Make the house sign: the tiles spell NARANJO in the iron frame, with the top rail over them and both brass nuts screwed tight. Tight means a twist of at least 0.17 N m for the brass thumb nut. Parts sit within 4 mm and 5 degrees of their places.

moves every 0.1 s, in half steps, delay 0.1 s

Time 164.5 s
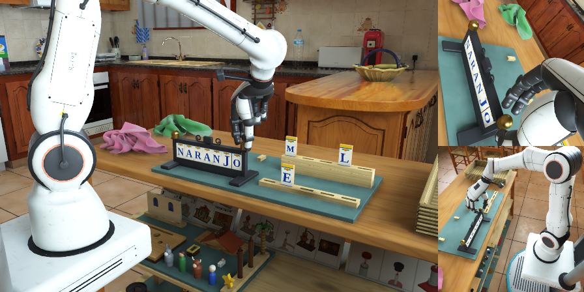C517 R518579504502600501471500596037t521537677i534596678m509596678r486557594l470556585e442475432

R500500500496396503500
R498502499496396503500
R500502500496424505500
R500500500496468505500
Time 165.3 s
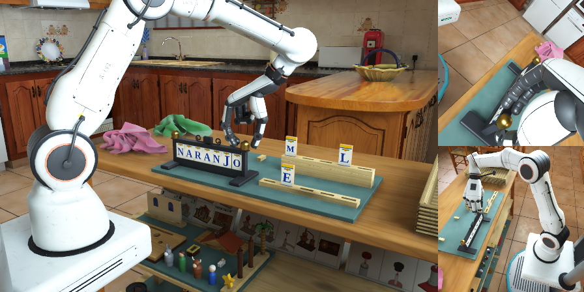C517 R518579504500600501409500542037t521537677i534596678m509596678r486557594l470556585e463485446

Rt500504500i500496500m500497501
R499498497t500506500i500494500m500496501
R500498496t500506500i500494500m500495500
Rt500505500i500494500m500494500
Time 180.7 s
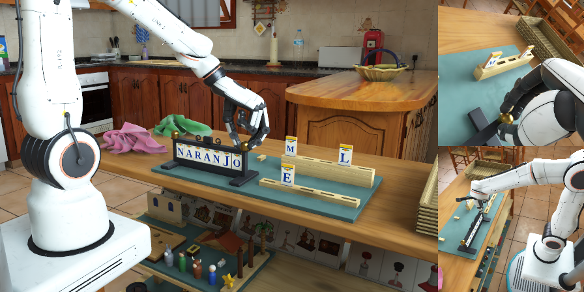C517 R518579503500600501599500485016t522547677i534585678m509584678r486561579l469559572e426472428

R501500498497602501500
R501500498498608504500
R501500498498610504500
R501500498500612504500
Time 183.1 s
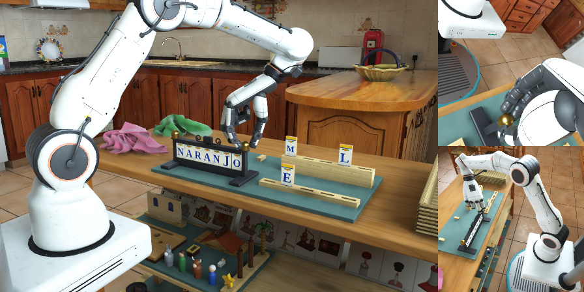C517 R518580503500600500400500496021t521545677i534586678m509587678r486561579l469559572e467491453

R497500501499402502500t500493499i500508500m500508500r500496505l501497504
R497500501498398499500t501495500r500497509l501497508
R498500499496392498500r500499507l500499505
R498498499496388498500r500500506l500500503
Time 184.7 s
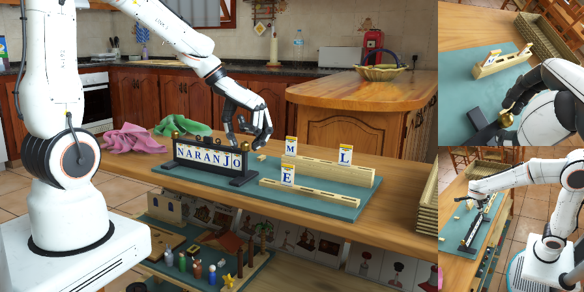C517 R518580503499600499600501497037t521537677i534595678m509596678r486558594l469556585e425472427

R501496498503456499500
R501498498503464499500
R499500497503466499500
R498498499503468499500
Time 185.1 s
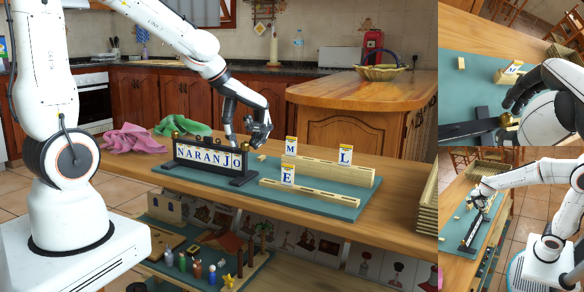C517 R518580503499600499592501538037t521537677i534595678m509596678r486558594l469556585e421472421

R500496500503466499500
R501498498502466501500
R501498498502468501500
R501498498503468499500
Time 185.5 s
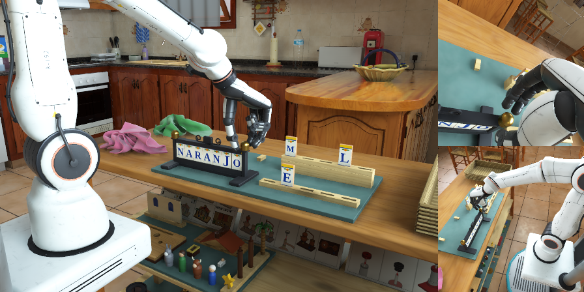C517 R518580503500600499582501558037t521537677i534595678m509596678r486558594l469556585e420472421

R501498498503468499500
R501498498502468501500
R502498501502468501500
R502498501502468501500
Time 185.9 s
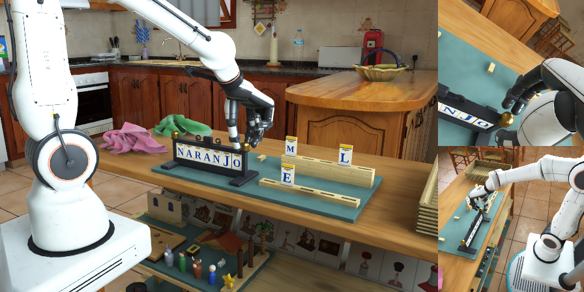C517 R518580503500600499563500578037t521537677i534595678m509596678r486558594l469556585e422472423

R501500498502464501500
R501498498502456501500
R500498500502450501500
R502498501502446501500
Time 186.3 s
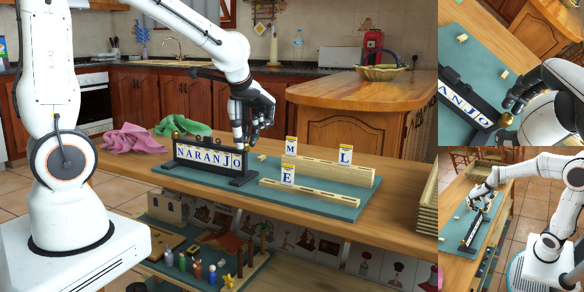C517 R518580503501600500541500591037t521537677i534595678m509596678r486558594l469556585e426472425

R500500500499438502500
R501500498499426502500
R501500498499416502500
R501500498499404502500
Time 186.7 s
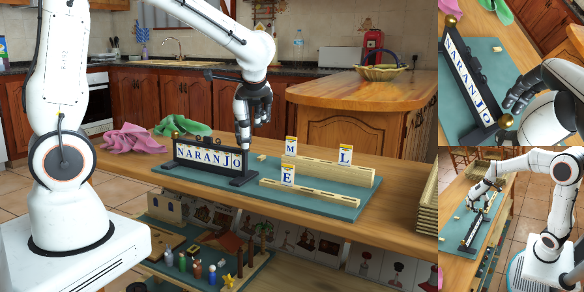C517 R518580503501600500494500600037t521537677i534595678m509596678r486558594l469556585e438474430

R500500500498394504500
R500500500496394505500
R500502500496398505500
R500502500496432503500
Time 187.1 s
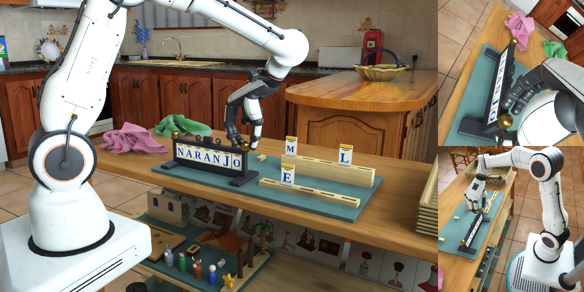C517 R518579503502600501426501568037t521537677i534595678m509596678r486558594l469556585e457481440

R500502500496474503500
hold
hold
Rt500503499i500499500m500499500
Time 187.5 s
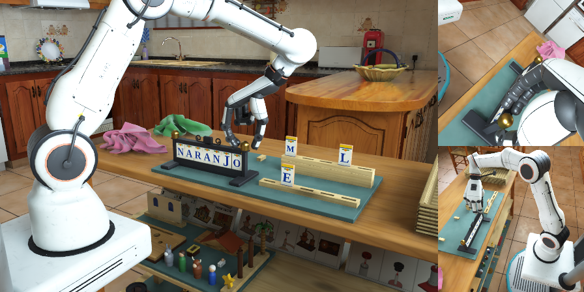C517 R518580503501600501409500542037t521537677i534595678m509596678r486558594l469556585e463485445

Rt500506499i500496500m500495500
Rt500505500
Ri500496500m500495500
Rt500503500i500496500m500495500
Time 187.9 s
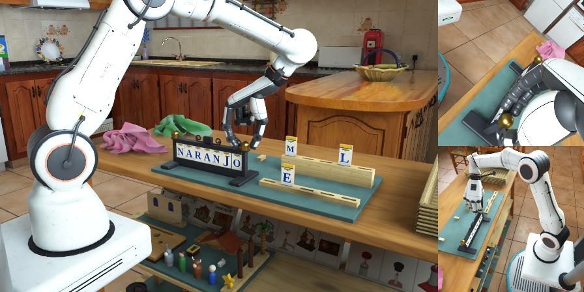C517 R518580503500600500409500542029t521542676i534592678m509592678r486558594l469556585e463485446

Rt500504500i500496500m500495500
Rt500504500i500496500m500495500
Rt500499500i500496500m500495500
Ri500496500m500499500
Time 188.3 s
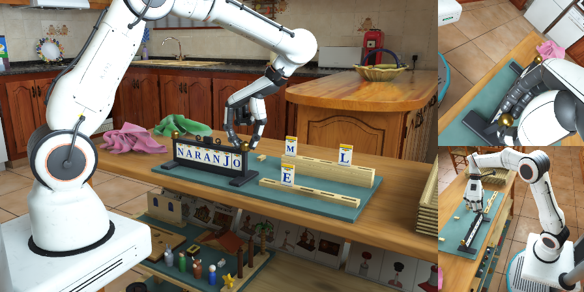C517 R518580503500600500409500542020t522545677i534587678m509586678r486558594l469556585e463485446

Ri500496500
Ri500495500
Rt500503499i500499499m500498499
Rt500507499i499498499m500496499r500500497l501500498
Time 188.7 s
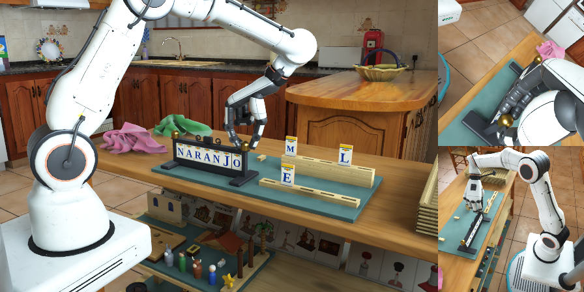C517 R518580503500600500409500542020t521543677i534583678m509585678r486558594l469556585e463485446

Rt501511497i499496498m499494498r500500496l501501496
R499498497500504500500t501508498i499496499m499495498r500500496
R499498497500536500500r500500496l501501496
R498498499500576500500r499500496l501501497
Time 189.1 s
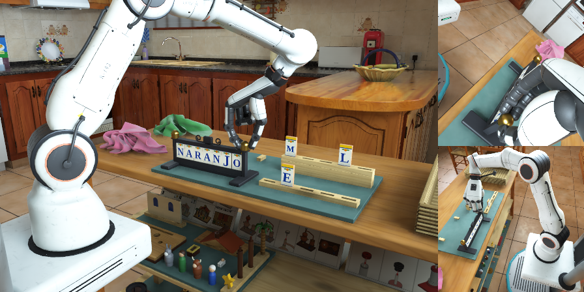C517 R518580503500600500411500546017t521545676i534583678m508583678r486558590l470557581e463485445

R499496497503602499500t501509498i499495498r499500496l500501497
R499496497503610499500t501510498m500495498r500501496l500500497
R499498497504606497500t501511497i499494498m500494498r500501496l500501497
R499498497504594497500r500501496l500501497
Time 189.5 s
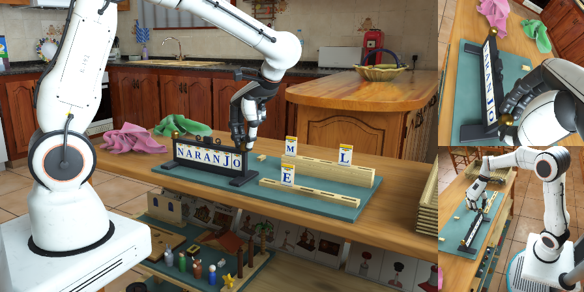C517 R518580503498600498466501594016t521546676i534583678m508583678r486558584l470558576e450478436

R497496496502586496500r500501497l500501497
R496498498502574496500r500501497
R498498499503558495500
R499498497502554496500r499502499
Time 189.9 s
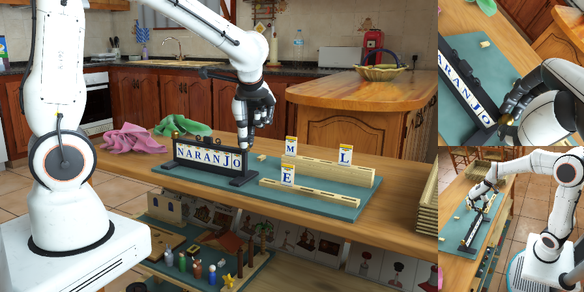C517 R518580503498600500526501597016t521546676i534583678m509583678r486559580l469559573e433473428

R499498497499552497500
R499498497499544497500
R499498497499536497500
R499498497499532497500
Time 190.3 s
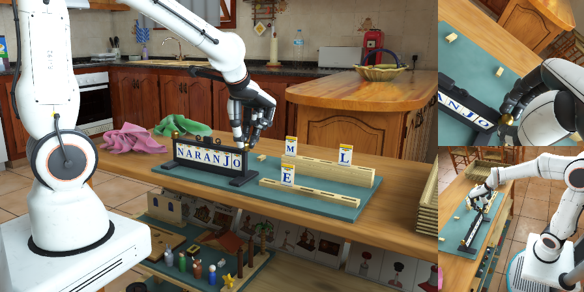C517 R518580503499600500558501582016t521546676i534583678m509584678r486560580l469559573e424472424

R499498497499532497500
R499498497499532497500
R498498499500532500500
R499498497500532500500
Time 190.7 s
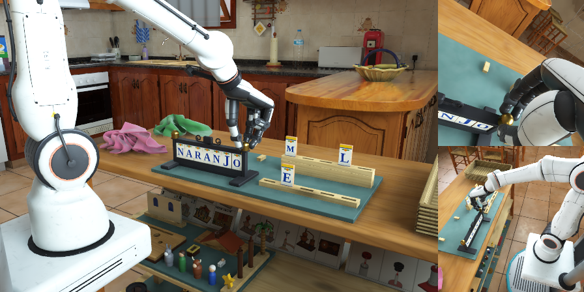C517 R518580503500600500576500565016t522546676i534583678m509584678r486560580l469559573e421472422

R499498497498532499500
R498498499498534499500
R499498497498534499500
R499498497498534499500
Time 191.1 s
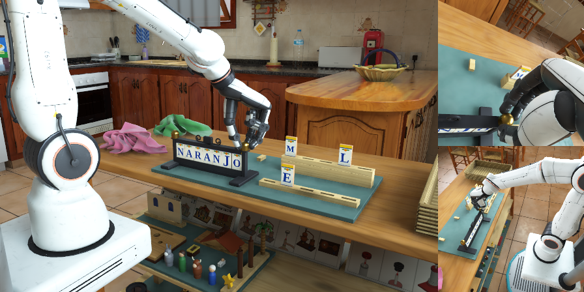C517 R518580503500600500590500544016t521546676i534583678m509584678r486560580l469559573e420472421

R499498497500534500500
R499498497500536500500
R499500497499550502500
R499500497497566501500
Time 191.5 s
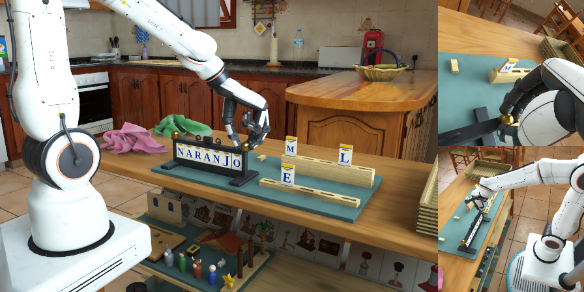C517 R518580503500600501598500518016t522546676i534583678m509583678r486560580l469559573e422472422

R498498499497576501500
R498500499497586501500
R501500498499598502500t499510497r500501499
R501498498499604502500
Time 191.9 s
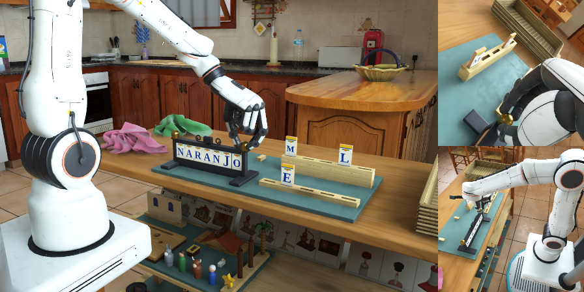C517 R518580503501600501591500458016t522546676i534583678m509583678r486561580l469559573e429473432

R499498497498606504500
R498500499498608504500
R498500499498610504500
R499498497500608504500
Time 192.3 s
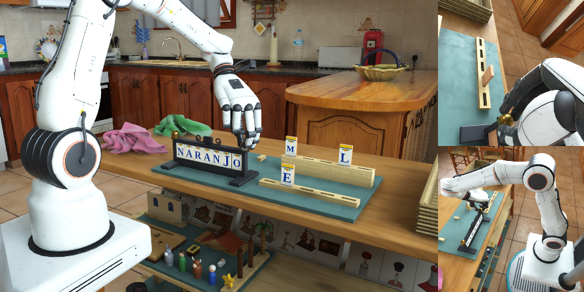C517 R518580503502600500531500405016t521545676i534582678m509583678r486561579l469559573e442479452

R501500498502610505500
R500500500503610504500
R498498499503610504500
R498498499503606504500
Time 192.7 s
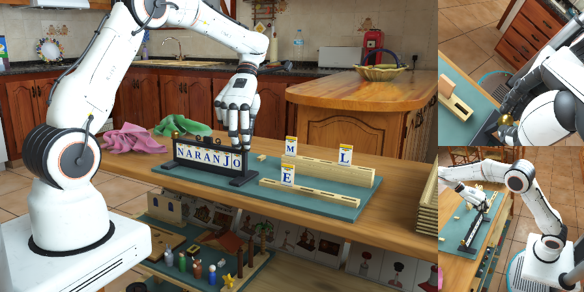C517 R518580503502600499442500419016t520545676i534582678m509583678r486561579l469559573e461491462

R501498498503606504500
R499498497505600503500
R499498497506598501500
R500496500504578500500
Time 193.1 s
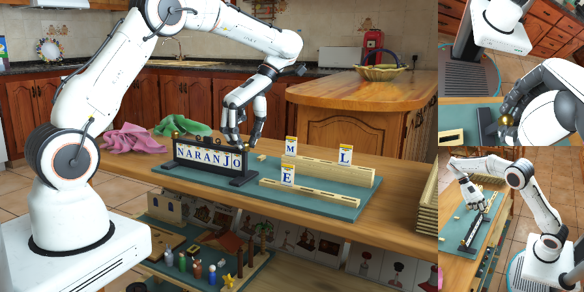C517 R518580503500600498402500482016t520545676i534582677m509583678r486561579l469559573e468492456

R500496500504542500500t502512497i499496499m500494497
hold
Rt502510498i499496499m500495498
Rt501508498i499497499
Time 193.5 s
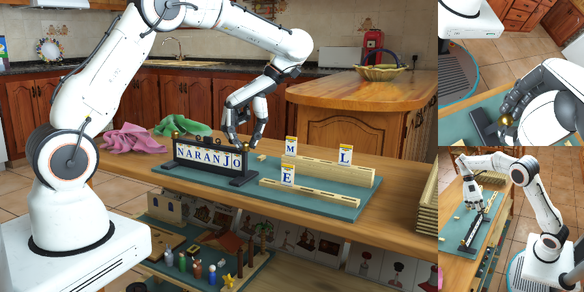C517 R518580503500600499400500501016t521546676i534582678m509583678r486561579l469559573e468491453

Rt500504499i499498499m500497499
Rt500501500i500499500m500499500
Rt500499500i500501500m500501500
R499498497502498501500t500499500i500501500
R499500497500480500500t500498499i500502499m500502499
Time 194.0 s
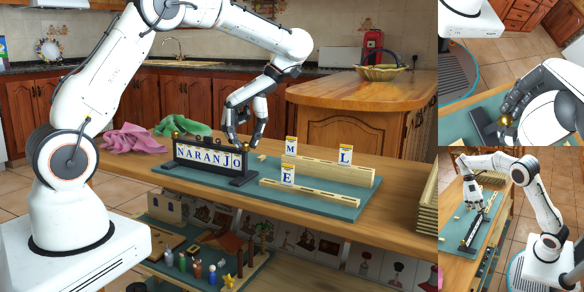C517 R518580503500600500400500500019t521544676i534584678m509584678r486561579l469559573e467491453

R499500497501444498500t500497500i500502500m500503500
R498498499501416498500t500492500i500510500m500511499r500499502l501498503
R497498501498402499500t500494501m500512500r500497509l500499505
R497500501496394498500t500497500i500507500m500507500r500498506l501496506
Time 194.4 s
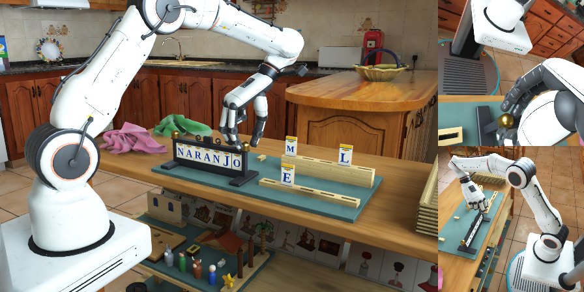C517 R518580503500600502411501455032t521538676i534591678m509592677r486560581l469558574e467492457

R498502499496394498500r500496506l501498507
R498500499496390498500t501501500m500499500r500498505l501499506
R498498499495388497500
R498496499495390497500r500500503l500500502
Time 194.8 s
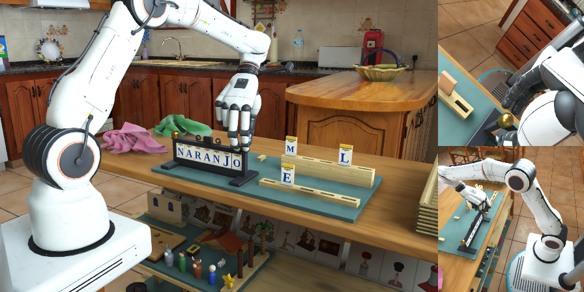C517 R518580503499600502471501404037t521537676i534595678m509596678r486556590l470555583e458489461

R496496498497390496500r500501502
R499498497499390497500r500501502
R499498497499388497500
R498496499499388497500
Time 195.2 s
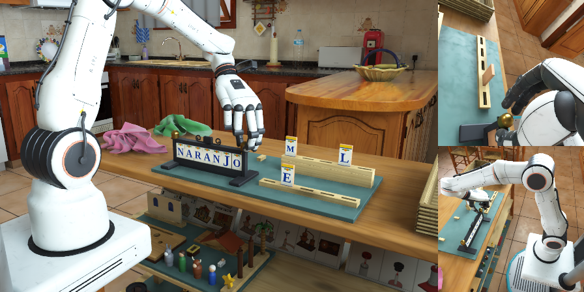C517 R518580503499600500551500414037t521538677i534595678m509596678r486557593l469555584e443480452

R496496498501392498500
R497496496502398496500
R497496496502408496500
R496496498504418497500
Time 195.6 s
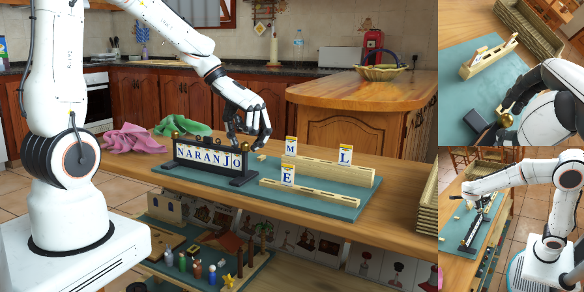C517 R518580503499600499597500476037t521538677i534595678m509596678r486557593l469555584e430473433

R498498499503426499500
R499498497503440499500
R499498497503456499500
R501496498503466499500
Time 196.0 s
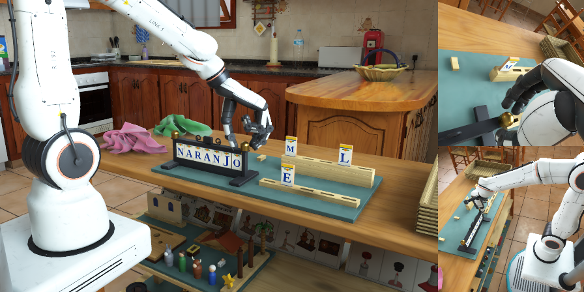C517 R518580503499600499596501527037t521538677i534595678m509596678r486557593l469555584e422472423

R501498498503466499500
R501498498503466499500
R499498497503468499500
R499498497503468499500
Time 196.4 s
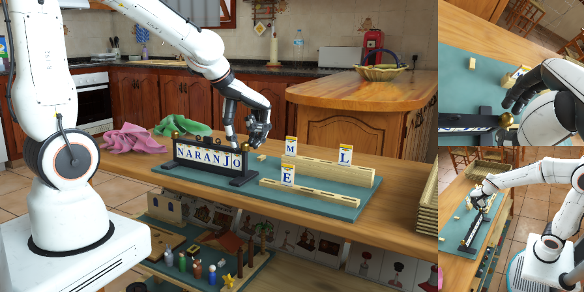C517 R518580503500600499586501550037t521538677i534595678m509596678r486557593l469555584e420472421

R501498498502468501500
R501500498500468500500
R500500500500468500500
R500498500502468501500
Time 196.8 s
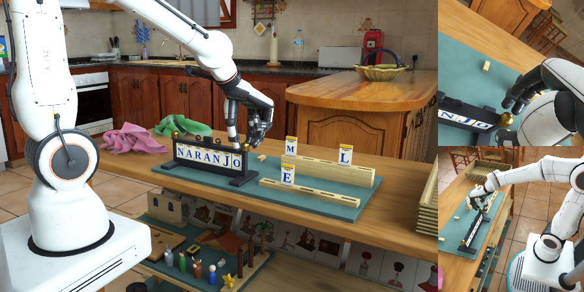C517 R518580503500600499572501570037t521538677i534595678m509596678r486557593l469555584e421472422

R500498500502466501500
R501500498502466501500
R501500498502462501500
R500498500502454501500
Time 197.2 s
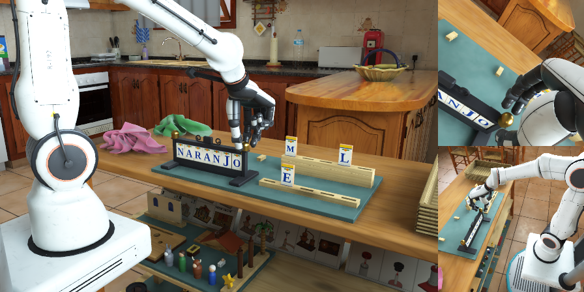C517 R518580503501600499552500586037t521538677i534595678m509596678r486557593l469555584e424472424

R500500500502448501500
R500500500501448503500
R501500498499438502500
R500500500499424502500
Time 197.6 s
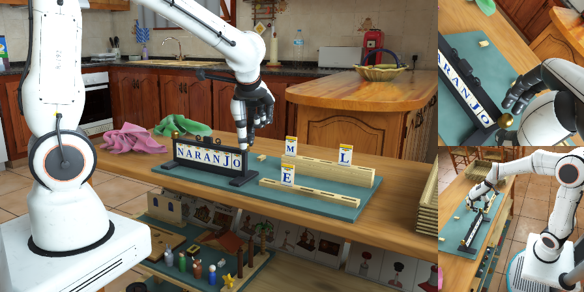C517 R518580503501600500508500600037t521538677i534595678m509596678r486557593l469555584e434473429

R501500498499414502500
R501500498498404504500
R499500497498394504500
R498502499496394503500
